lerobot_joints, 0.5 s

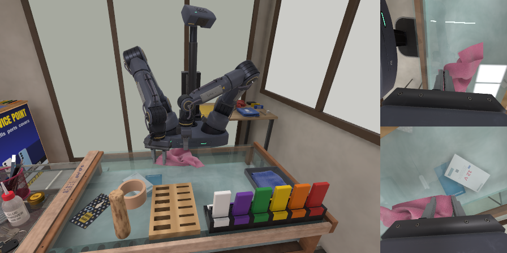R joints -4 29 3 109 -29 48 -137, 433 -187 934, 0 0 -100, -27 -96 0, 37. L joints -14 49 40 99 -47 67 -13, 371 -63 967, 0 0 -100, 100 0 0, 2. Torso joints 532. Base. Camera 1122 -107 1405, -91 8 -40, 8 100 2
{"right_j1.pos": -3.7, "right_j2.pos": 28.9, "right_j3.pos": 2.9, "right_j4.pos": 108.8, "right_j5.pos": -29.3, "right_j6.pos": 48.3, "right_j7.pos": -137.1, "right_grip.pos": 34, "left_j1.pos": -14.5, "left_j2.pos": 49.0, "left_j3.pos": 40.0, "left_j4.pos": 99.5, "left_j5.pos": -47.0, "left_j6.pos": 66.8, "left_j7.pos": -12.8, "left_grip.pos": 2, "t1.pos": 532.2, "forward.pos": 0.0, "left.pos": 0.0, "turn_left.pos": 0.0}

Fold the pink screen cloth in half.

{"right_j1.pos": -3.4, "right_j2.pos": 29.3, "right_j3.pos": 3.0, "right_j4.pos": 108.7, "right_j5.pos": -29.1, "right_j6.pos": 48.3, "right_j7.pos": -137.3, "right_grip.pos": 28, "left_j1.pos": -14.5, "left_j2.pos": 49.0, "left_j3.pos": 40.1, "left_j4.pos": 99.4, "left_j5.pos": -47.0, "left_j6.pos": 66.9, "left_j7.pos": -12.8, "left_grip.pos": 4, "t1.pos": 532.0, "forward.pos": 0.0, "left.pos": 0.1, "turn_left.pos": 0.0}
